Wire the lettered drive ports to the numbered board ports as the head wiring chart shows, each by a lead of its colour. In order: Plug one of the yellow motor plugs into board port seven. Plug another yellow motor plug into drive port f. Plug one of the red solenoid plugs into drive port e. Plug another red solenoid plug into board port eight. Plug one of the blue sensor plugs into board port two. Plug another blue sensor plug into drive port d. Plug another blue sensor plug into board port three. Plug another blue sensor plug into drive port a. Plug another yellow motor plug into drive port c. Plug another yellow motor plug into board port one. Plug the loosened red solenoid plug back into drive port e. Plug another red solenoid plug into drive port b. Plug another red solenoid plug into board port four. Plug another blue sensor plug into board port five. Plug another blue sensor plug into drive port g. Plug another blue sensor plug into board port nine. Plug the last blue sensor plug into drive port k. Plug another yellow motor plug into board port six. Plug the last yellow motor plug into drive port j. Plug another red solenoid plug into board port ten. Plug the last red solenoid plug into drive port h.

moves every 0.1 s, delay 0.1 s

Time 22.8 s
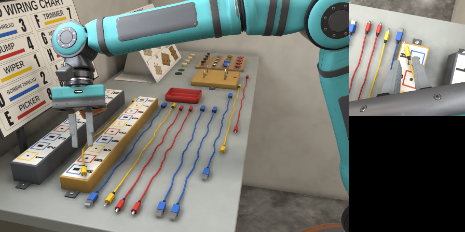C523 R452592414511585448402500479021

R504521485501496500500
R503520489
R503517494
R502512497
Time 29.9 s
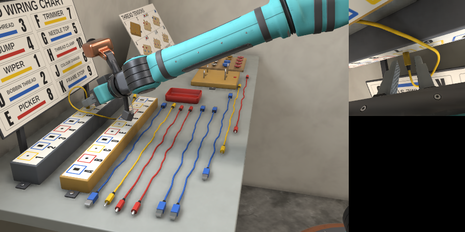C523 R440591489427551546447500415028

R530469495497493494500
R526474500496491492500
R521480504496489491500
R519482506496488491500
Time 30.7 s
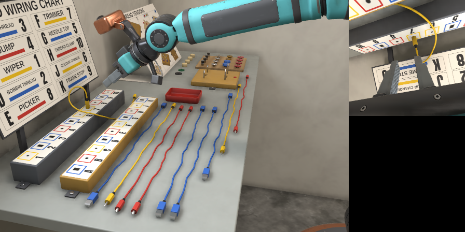C523 R455577491431569523469501405028

R519485524496475483500
R520485530497471480500
R520487536499467478500
R519490541501465477500
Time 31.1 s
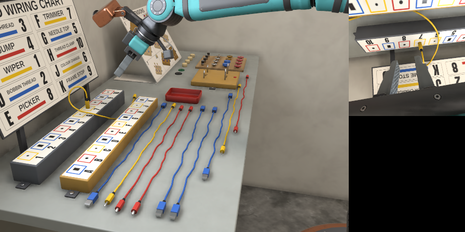C523 R461573499442581503496501400028

R518494543504464477500
R516496545506464477500
R515498546508464478500
R514500546510465479500
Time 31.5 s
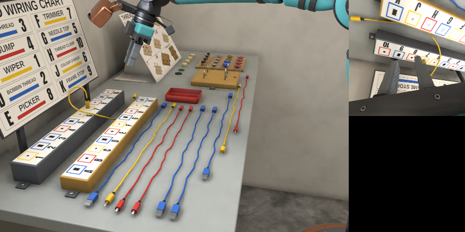C523 R467571515470595487542501409028

R513502547513465480500
R512504548515464482500
R511506548517464484500
R510508549518464485500
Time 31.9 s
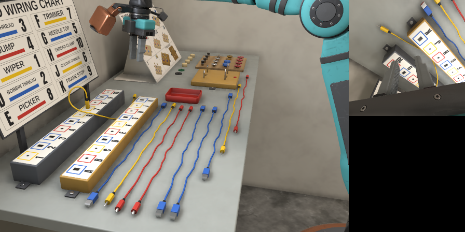C523 R471572531495600495576501435028

R510509549520465487500
R509511548521465490500
R508513545520468492500
R507514541518471495500
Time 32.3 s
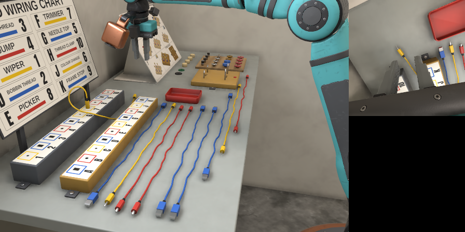C523 R474576547505598517596501470028

R505515534515477496500
R504516526512483498500
R502512516508490499500
R501507508
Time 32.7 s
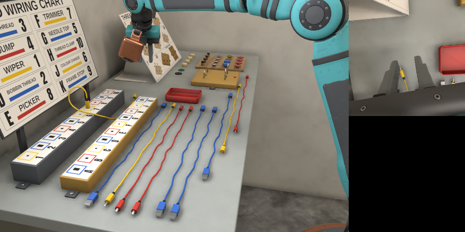C523 R476582557503595531600499493028

hold
hold
R501498499501500500500
hold
hold
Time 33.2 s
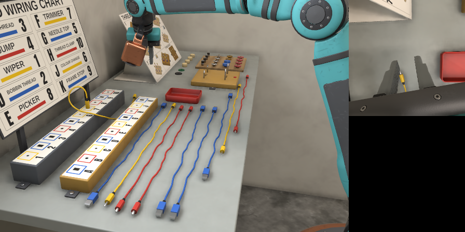C523 R476582558502594533600500494028

R498504494500500500494
R495509489
R492515483500499500500
R490519480500498500500
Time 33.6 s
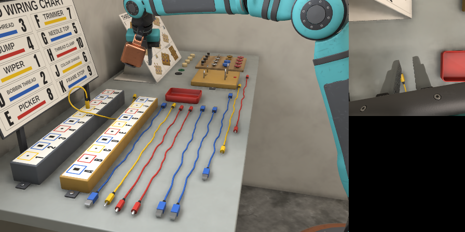C523 R475585556502594533600500494022

R488523478500496501500
R486526477500495501500
R484529477500493501500
R485530479500493500500
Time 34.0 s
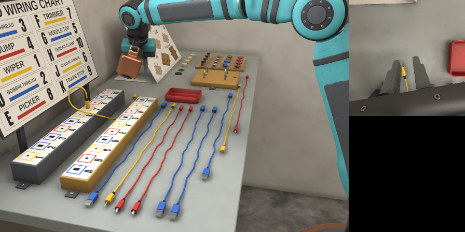C523 R470593549501594533600500498022

R488531483500493500500
R491530487500495500500
R496527492
R498524496
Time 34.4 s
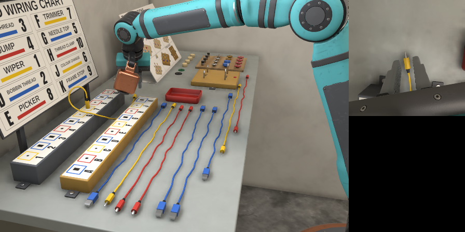C523 R466604544498594533600500506022

R500518498
R500514499
hold
hold
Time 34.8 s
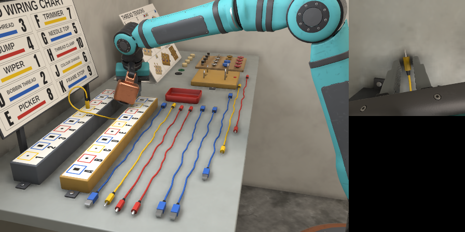C523 R466610544498594533600500506022

R501500499
R501500499500500500478
hold
hold
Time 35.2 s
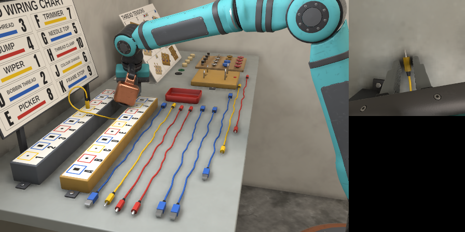C523 R466610544498594533600500506011

hold
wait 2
R501490500
R503481502500501500500
R511473513499507500500
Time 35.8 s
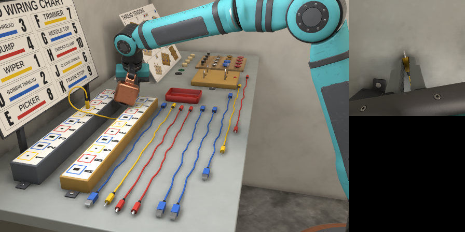C523 R466608544498594533600500506011

R521473526498514500500
R533483542497522500500
R540493552496528500500
R542503558496530501500
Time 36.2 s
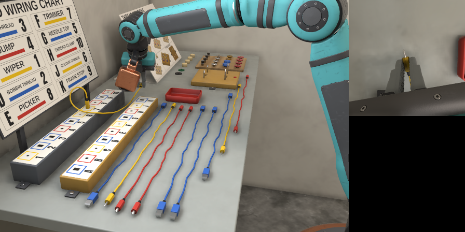C523 R475602555505595529599500484011

R539508559497529501500
R531512553497525501500
R523514545498519500500
R514515530499512500500
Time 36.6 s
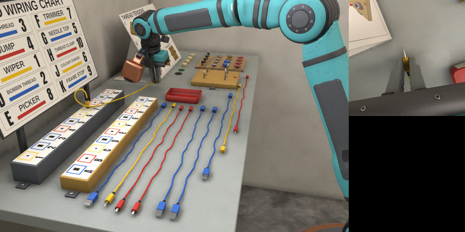C523 R486606574511597522589500455011

R507514516500507500510
R503510506501503500509
hold
hold
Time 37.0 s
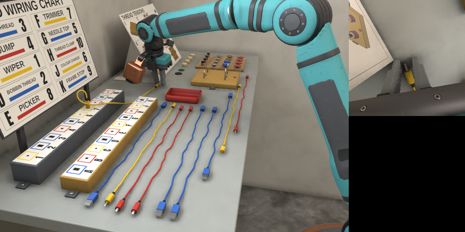C523 R488610578513597522586500450020

R500497499
R500489497501500499500
R499480495504500498500
R497473492508500496500
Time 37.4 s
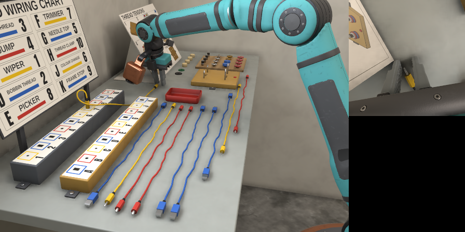C523 R488608578514596523586500450020

R495472489512500494500
R493476487514500493500
R493481486514500492500
R494486488513500493500
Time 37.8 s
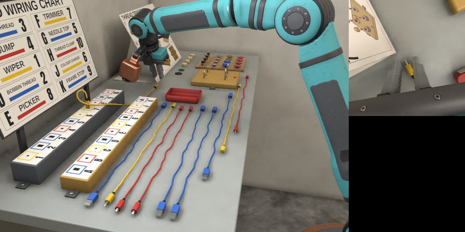C523 R486600574521591536586500450020

R496490490510500494500
hold
R499496496
R500498498501500500500
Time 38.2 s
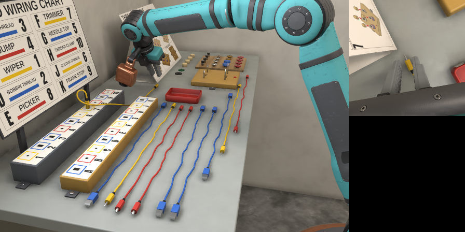C523 R484598572526586544586500450020

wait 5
R501498498
hold
hold
R499491495499496500500
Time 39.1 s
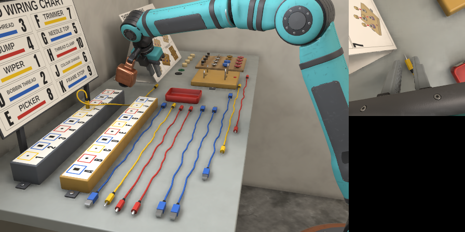C523 R484598572526586544586500450020

R497485490499491501500
R496485484499484501500
R496492480499479501500
R497504482500479500500
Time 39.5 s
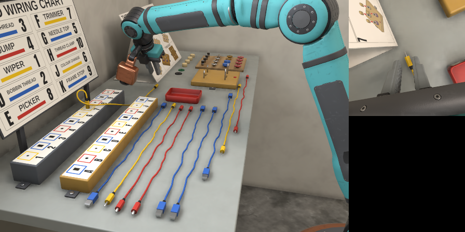C523 R483594569520587546592500460020

R498511486500483500500
R499511492500490500500
R500506496500495500500
R500500498
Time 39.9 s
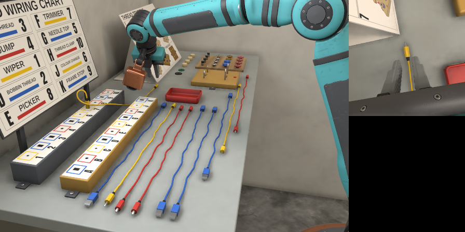C523 R482598565511587549597500478020

hold
hold
hold
R502504504500500500504
R503509510
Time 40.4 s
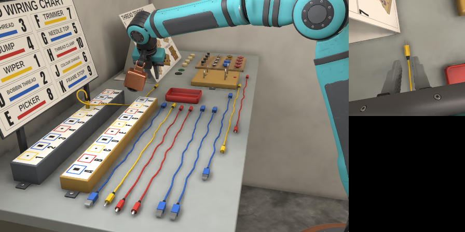C523 R482598565511587549598500479024

R504516514
R504520515
R503521512
R503520509
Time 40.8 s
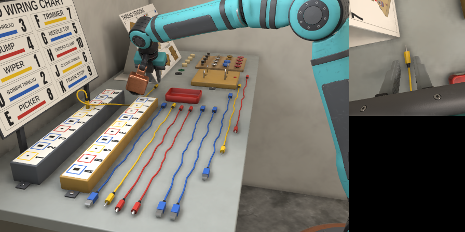C523 R483604569511587548598500479024

R502518506
R502516504503500499476
R501506500
hold
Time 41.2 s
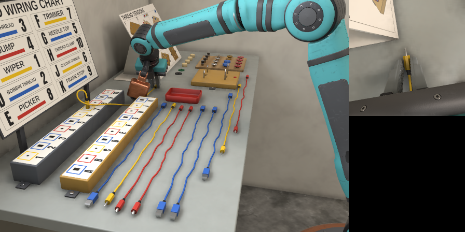C523 R484610571511587549598500479011

hold
hold
hold
R501491498499500500500
R500481495497502501500
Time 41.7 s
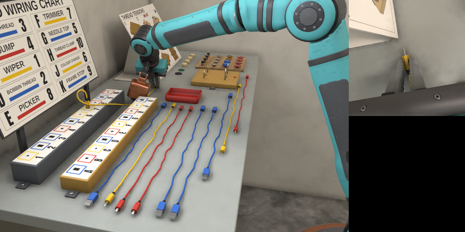C523 R484610571511587549598500479011

R499470482492506502500
R497466467485511504500
R494466451478517507500
R492469441472521510500
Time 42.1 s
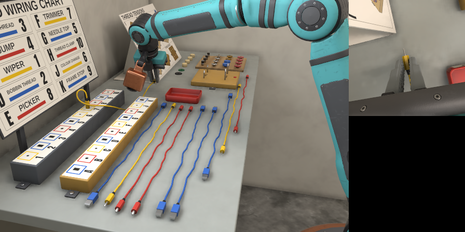C523 R483600563511593535595501468011

R491473433469523513500
R491476429469524515500
R491479426470525517500
R491481425471525519500
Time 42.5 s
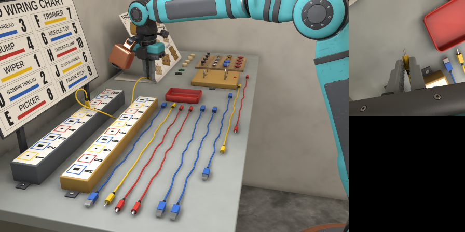C523 R479593543502600505584501446011

R491485425473526522500
R490487425475526524500
R490489424477527526500
R489491424479527527500
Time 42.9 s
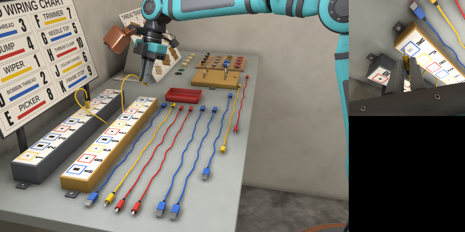C523 R475588515470593477562500421011

R489495424482528528500
R488498424484528529500
R487502426487528529500
R486505431490527528500
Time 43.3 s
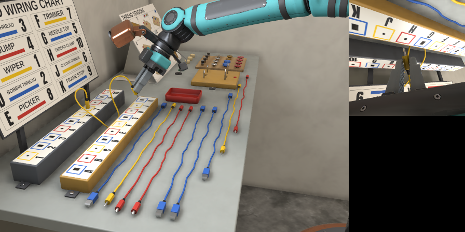C523 R471587493439575475538499407011

R486509441493524525500
R486512452495521521500
R488515468497515515500
R489516481498510509500
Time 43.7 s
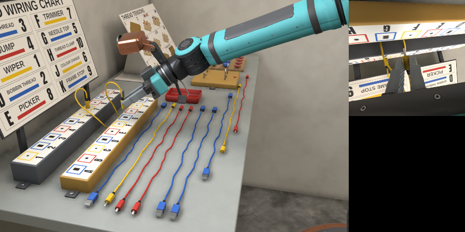C523 R465590474416553489512499401011

R493511492
hold
hold
R501499499
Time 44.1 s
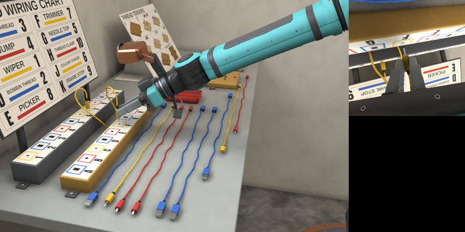C523 R462594471412548494506498400011

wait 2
R501501499501500501500
R501504499
R501506500
R500507500
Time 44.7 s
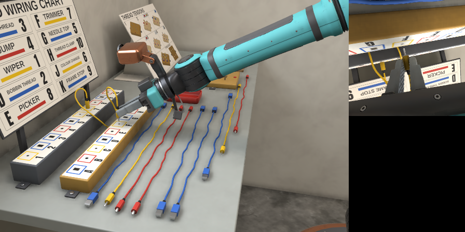C523 R462594471412547494506499400011

R500507500501500500500
R501508499
R501508499
R500510499
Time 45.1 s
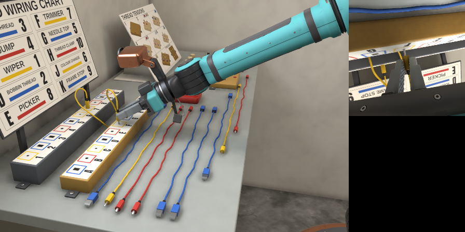C523 R462597471412547495506500400011

R500511499
R501511499
R500511499
R500509499
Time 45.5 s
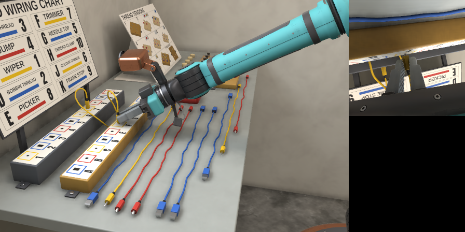C523 R462599471411546495506500400011

R500501499
R500498499
R500497499
hold
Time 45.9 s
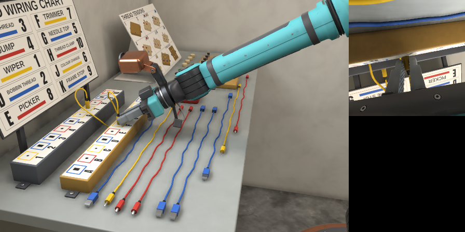C523 R462600471412547495506500400011

hold
hold
R501497499500500501517
hold
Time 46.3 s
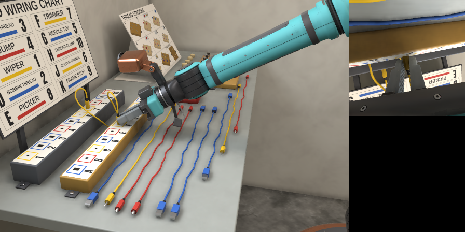C523 R462600471412548495506500400012

hold
hold
R502498500
R508492500
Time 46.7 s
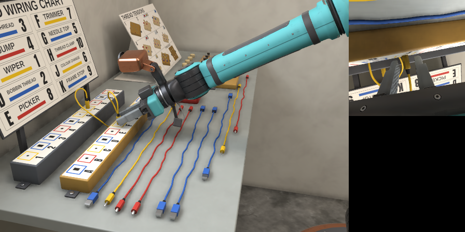C523 R462599471412547495506500400028

R516485500500501499493
R525477498500503497500
R532473496500505494500
R530475493500506491500
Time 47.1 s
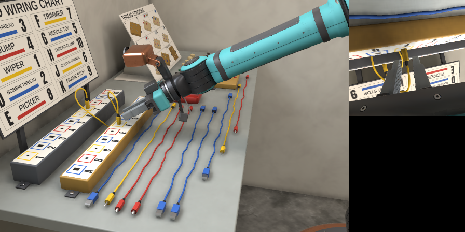C523 R468594470413549496504499400021

R524480491500508490500
R518485490500509489500
R515487490500509489500
R515487489500509489500
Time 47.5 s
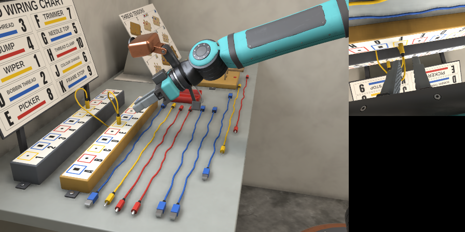C523 R476588467420560504494499400021

R515489488499510489500
R514490485498513487500
R514490482497515485500
R513491479497517483500
